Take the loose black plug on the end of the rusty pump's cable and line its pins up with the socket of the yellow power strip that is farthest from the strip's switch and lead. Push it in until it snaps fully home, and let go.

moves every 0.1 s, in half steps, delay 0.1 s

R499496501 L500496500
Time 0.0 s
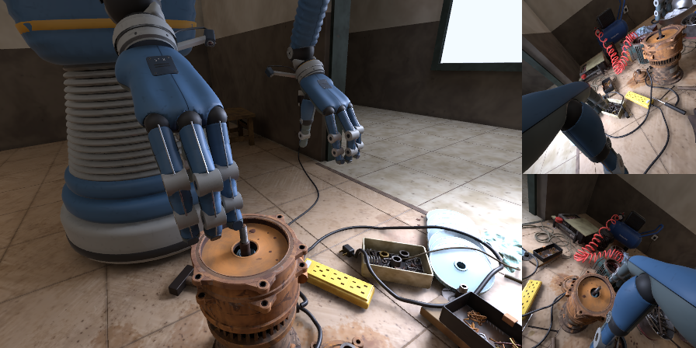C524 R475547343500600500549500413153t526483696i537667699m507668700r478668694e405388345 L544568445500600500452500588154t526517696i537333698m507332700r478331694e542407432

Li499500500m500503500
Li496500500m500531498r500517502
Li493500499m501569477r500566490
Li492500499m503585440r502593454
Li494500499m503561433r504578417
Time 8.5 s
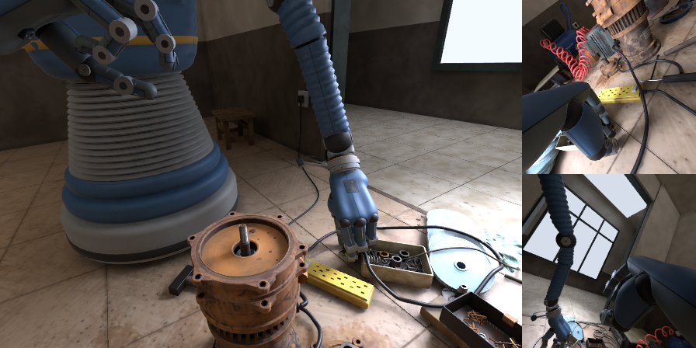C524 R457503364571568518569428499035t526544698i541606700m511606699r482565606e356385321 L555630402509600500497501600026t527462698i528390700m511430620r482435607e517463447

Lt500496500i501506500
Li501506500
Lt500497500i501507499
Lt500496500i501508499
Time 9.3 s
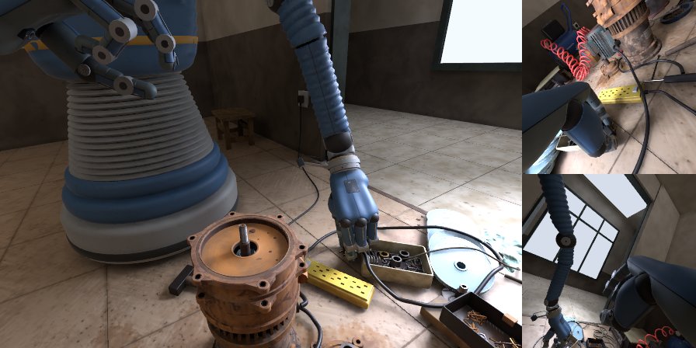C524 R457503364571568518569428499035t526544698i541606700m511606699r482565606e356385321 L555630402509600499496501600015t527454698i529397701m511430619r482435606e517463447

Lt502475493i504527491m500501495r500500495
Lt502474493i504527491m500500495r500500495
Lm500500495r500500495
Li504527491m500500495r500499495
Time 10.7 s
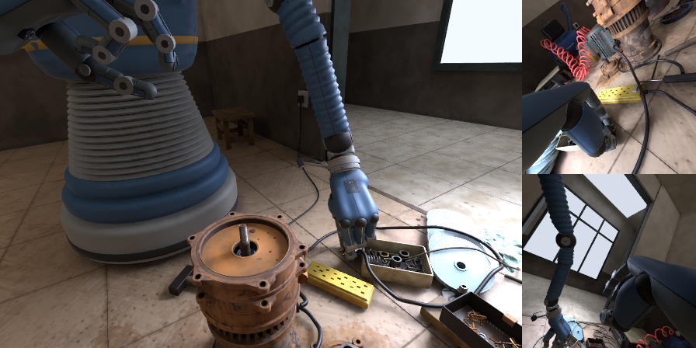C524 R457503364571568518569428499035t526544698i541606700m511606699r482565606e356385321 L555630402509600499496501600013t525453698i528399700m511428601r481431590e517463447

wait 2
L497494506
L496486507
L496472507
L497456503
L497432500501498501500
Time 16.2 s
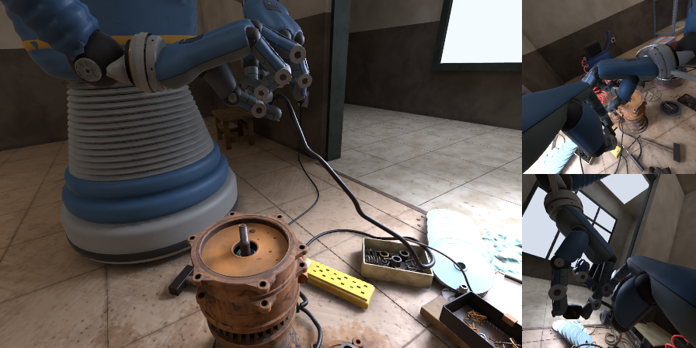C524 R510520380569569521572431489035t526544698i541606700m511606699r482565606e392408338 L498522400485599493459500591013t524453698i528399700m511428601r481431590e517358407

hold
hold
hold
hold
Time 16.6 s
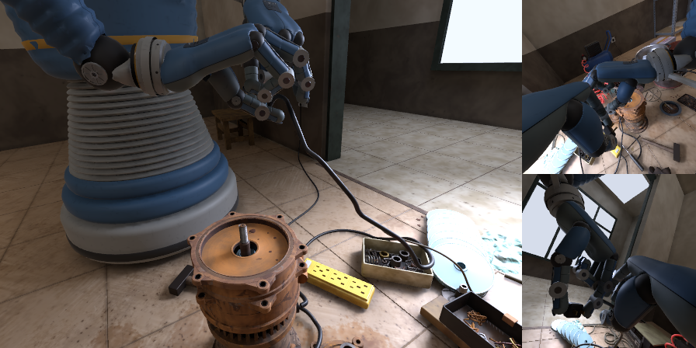C524 R511521380569569520572431488035t526544698i541606700m511606699r482565606e393409338 L498522400485599493459500591013t524453698i528399700m511428601r481431590e517358407

Rt500504500i500495500m500496500
hold
Ri500495500m500496500
Rt500503500i500495500m500496500
Rt500503500i500495500m500496500
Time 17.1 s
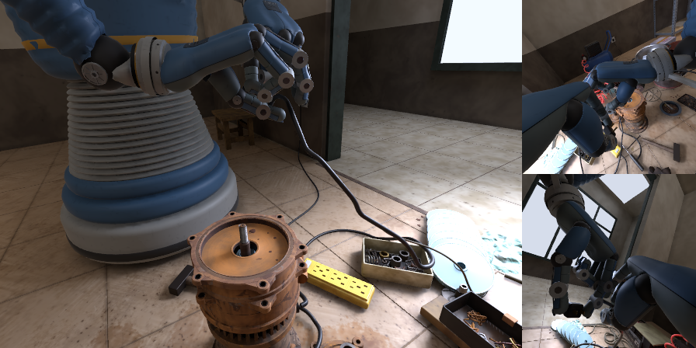C524 R511521380569569520572431488027t527548698i541600700m511602699r482565606e393409338 L498522400485599493459500591013t524453698i528399700m511428601r481431590e517358407

Rt500503500i500495500m500496500
Rt500503500i500495500m500496500
Rt500503500i500495500m500496500
Rt499503500i500495500m500496500
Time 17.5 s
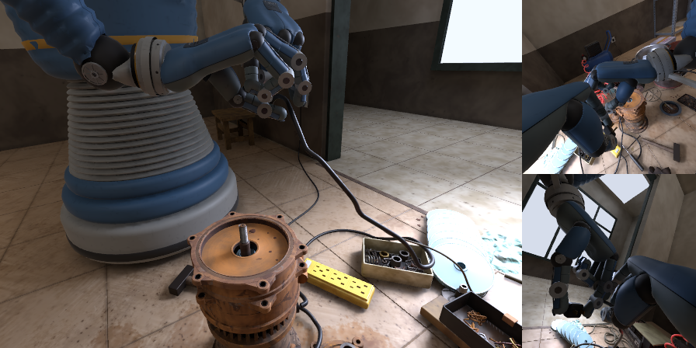C524 R511521380569569520572431488017t527552698i541594700m511597699r482565606e393409338 L498522400485599493459500591013t524453698i528399700m511428601r481431590e517358407

Rt499503500i500495500m500495500
Rt500503500i500494500m500496500
Rt500504500i500494499m500495500
Rt500504500i500493499m500495500
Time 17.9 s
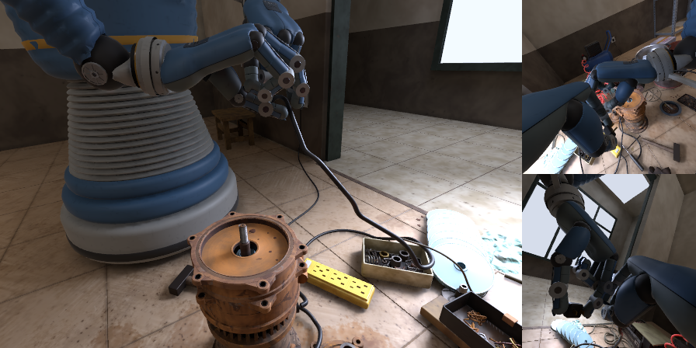C524 R511521380569569520572431488009t526555698i542588700m511591699r482565606e393409338 L498522400484599493459500591013t524453698i528399700m511428601r481431590e517358407

Rt500505500i500498499m500495500
Rt500501500m500495500
Ri499498499m500494499
Rt500507498i499495498m500496498
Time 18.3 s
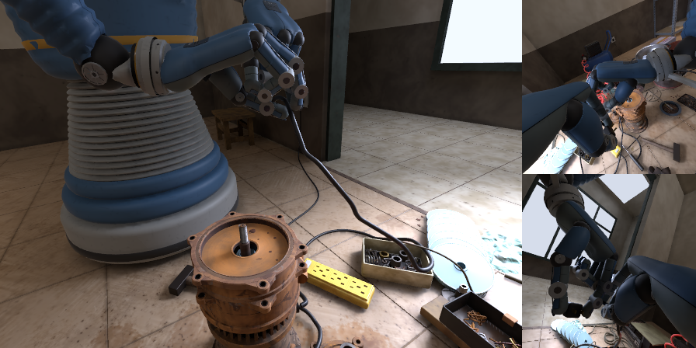C524 R511521380569569520572431488007t527555699i542588700m511588701r482565606e393409338 L498522400484599493459500591013t525453698i529400700m511428601r481431590e517358407

Rt501518495i498490497m499493496r500500497
Rt502527491i497486495m499489494r500500495
Rt503530490i496485494m499487493
Rr500500495
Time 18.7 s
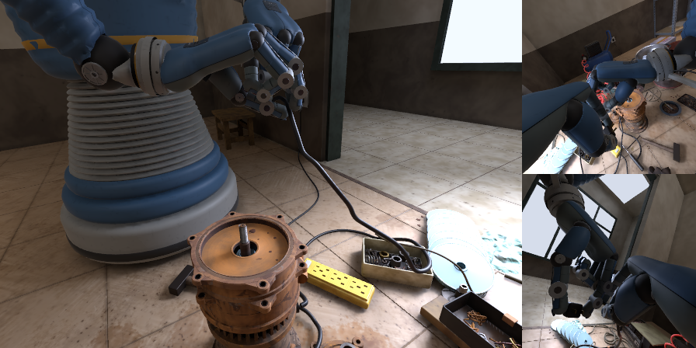C524 R512521380569569520572431488004t526556698i542587700m511587700r482565602e393409338 L498522400484599493459500591013t525453698i529400700m511428601r481431590e517358407

Rr500500495
hold
Rr500501496 Lt504473492
Rr500501496
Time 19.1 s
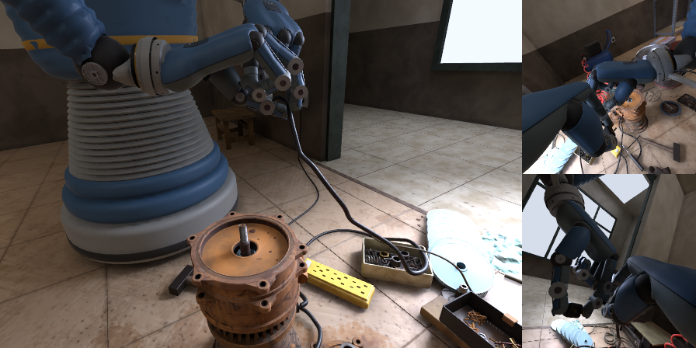C524 R512521380569569520572431488004t526557698i542588700m512587700r482565597e393409338 L498522400484599493459500591013t525453698i529400700m511428601r481431590e517358407

Rr500501496
Rr500501496
Rr500502497
hold
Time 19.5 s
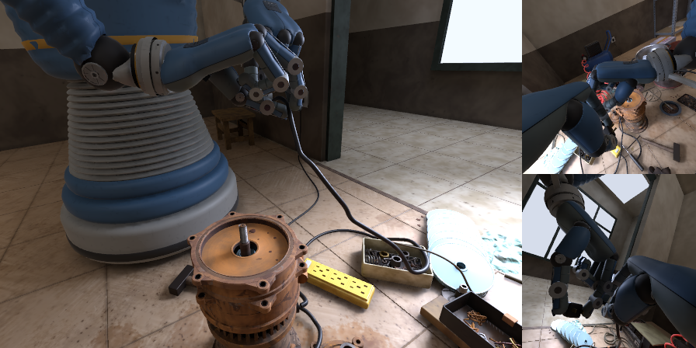C524 R511521380569569520572431488004t527558698i542587700m512587700r482566592e393409338 L498522400484599493459500591013t525453698i529400700m511428601r481431590e517358407

Rr500502499
hold
hold
hold
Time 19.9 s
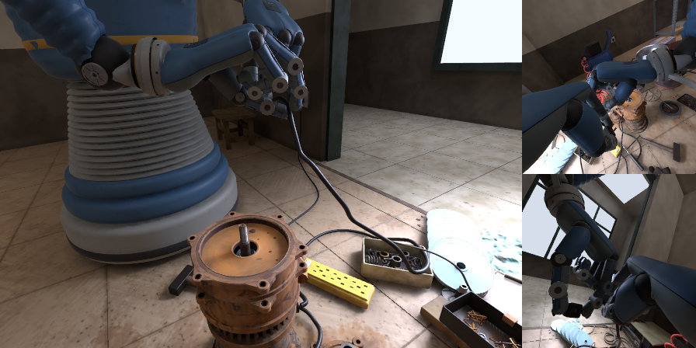C524 R512521380569569520572431488004t527558698i542587700m512587700r482569590e393409338 L498522400484599493459500591013t525453698i529400700m511428601r481431590e517358407

hold
hold
Lt504474493
Lt503483496i503516495m500500503r501502504
Lt502499499i500499499m499502511r501504510
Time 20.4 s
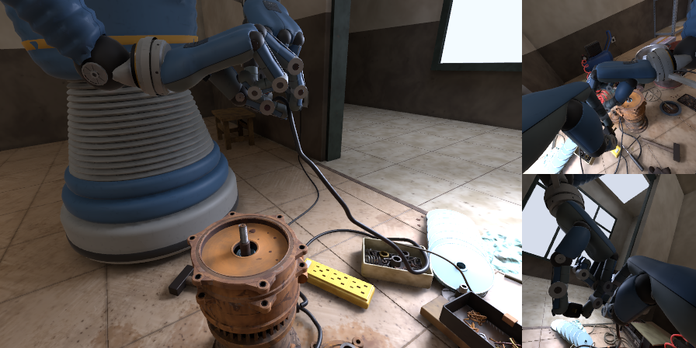C524 R511521380569569520572431488004t527557698i542587700m512587700r482569590e393409338 L498522400484599493459500591013t525453698i529400700m511428602r481432591e517358407

Lt501508500i499489500m500504513r501502510
Lt500510500i498488500m499501513r500501509
Lt500510500i498489500r500501507
Lt500504500i499494500m500500504r500501505
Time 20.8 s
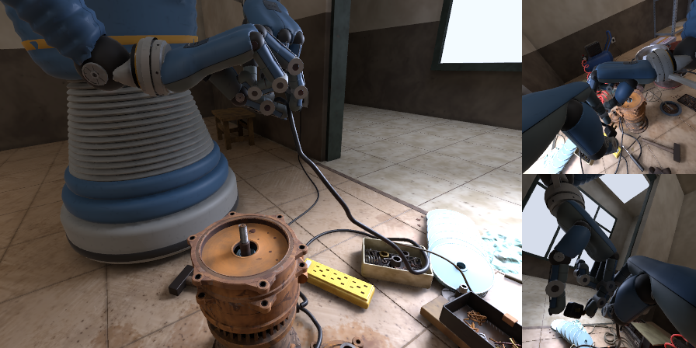C524 R511521380569569520572431488004t527558698i542587700m512587700r482569590e393409339 L498522400485599492459501591027t526462698i528388700m511431617r482435604e517358407

Lm500499503
Lt500499500
Li499500500m500499501
Li499501500
Li499502500
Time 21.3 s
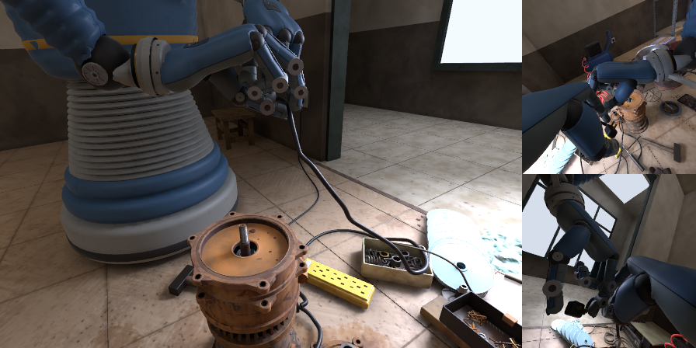C524 R512521380569569520572431488003t527558698i542587700m512587700r482569590e393409338 L498522400485599492459501591029t526463698i527386700m511430620r482435606e517358407

L499496501
L500490506i500502500
L503480509i500503500
L507466516501500501500e503468511
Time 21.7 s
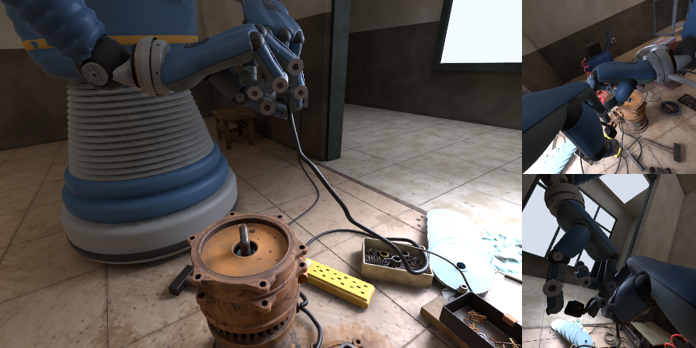C524 R511521380569569520572431489003t527558698i542587700m512587700r482569590e393409338 L498522400485599492459501591029t527463698i527386700m511430620r482435606e517358407

L511458520503498506500
L517458520505494514500i500503500
L521464521511490523500i500504500
L525474520514484531500
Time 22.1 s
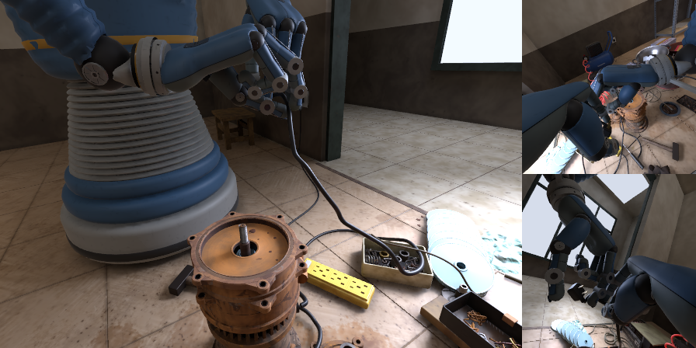C524 R511521381569569520572431488004t527557698i542588700m512587700r482569590e393409338 L500516402482598493458499591029t527463698i527386700m511430620r482435606e519352410

Ri497484494 L528480520517482540500i500507499
L529484522518480541500
L531486523518478544500i500510498
L529486524519478543500i501511498
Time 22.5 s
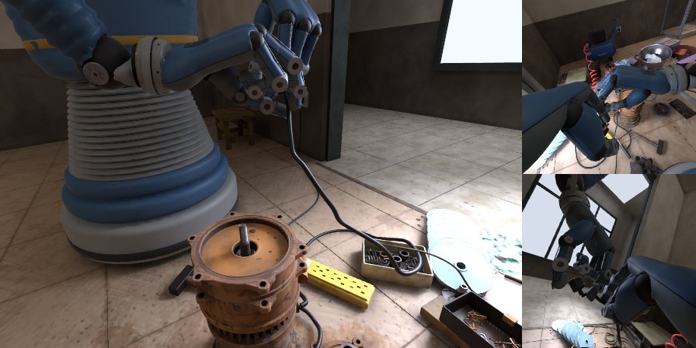C524 R511521382569569520572432488004t527557698i542588700m512587700r482569590e393409339 L503513405461592499452480586031t527463698i527382701m511430620r482435606e538342429

L528488526519478543500i501513497e613502650
L527490527518478538500i501515497
L525492529518480533500i500518497
L522494529517482528500i500520497
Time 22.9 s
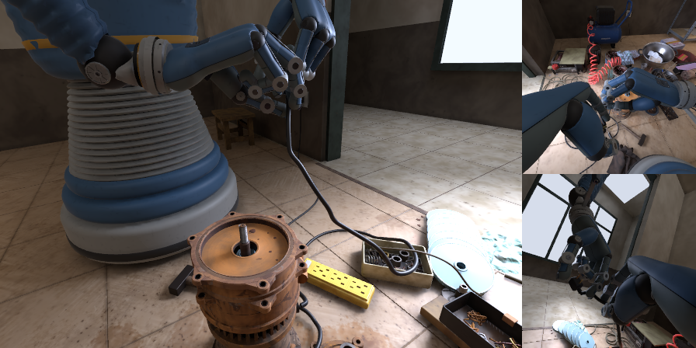C524 R512521383569569520572432488004t527558698i543589701m512587700r482569590e393409339 L506511407440580503451461578031t527463698i528382700m511430620r482435606e556344453

L522494517511482526500i500512498
L518498513511484526500i499502499
L518502510510484524500i499492501
L517508509511484528500i498490502e553620666
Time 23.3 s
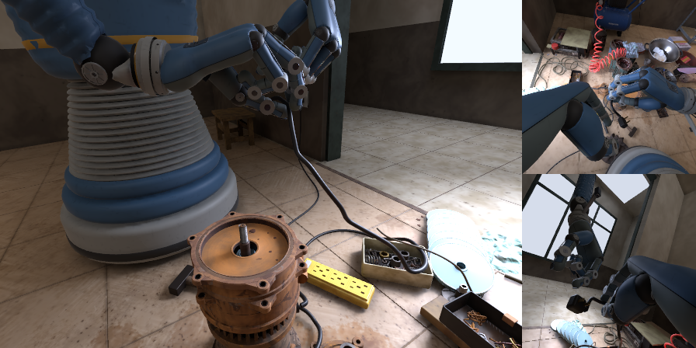C524 R511521380569569520572431488003t527558698i542586700m512588700r482569590e392409338 L508511411428569504452446570022t526463698i529399698m511430620r482435606e568354479

L517514509512480533500i499491502e541638662
L517520512515478538500e527642636
L517524514515478541500e514632606
L515526513514476543500
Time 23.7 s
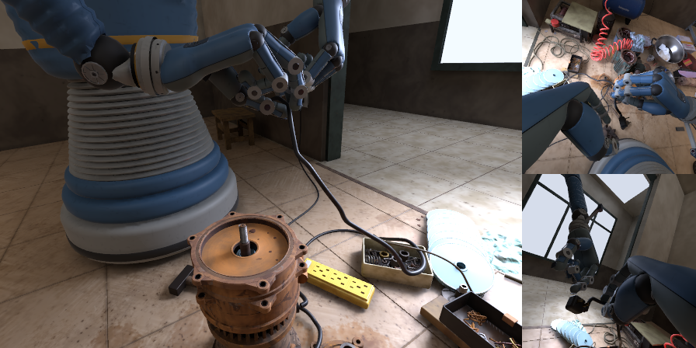C524 R511521380569569520572432489003t527558698i542586700m512588700r482569590e392409338 L510513412416554502458432560027t526463698i528389700m511430620r482435606e573374500

L514526511514476543500
L511526511514474543500
L511526511515474544500
L510528513516476543500
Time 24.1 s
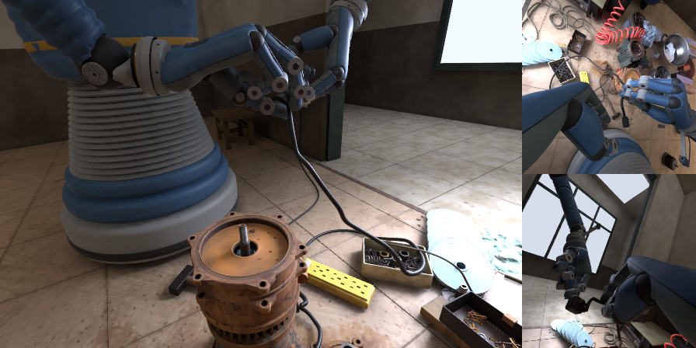C524 R511521380569569520572431489003t527558698i542586700m512588700r482569590e392409338 L511516413406535497468419550028t526463698i528388700m511430620r482435606e573386506

L508530511516476543500
L506530511518476541500
L506530511518476541500
L506530511518476541500
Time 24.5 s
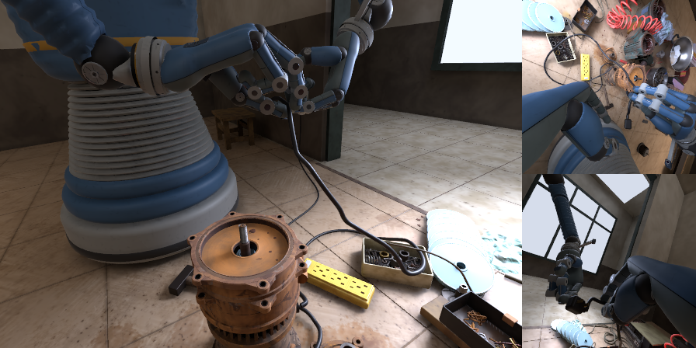C524 R511521380569569520572432489003t527558698i542586700m512588700r482569590e392409338 L512520415401509486487408536028t526463698i528388700m511430620r482435606e572400505

L503530511518478541500
L497530508518478541500
L493530504518478541500
L490532501518478541500
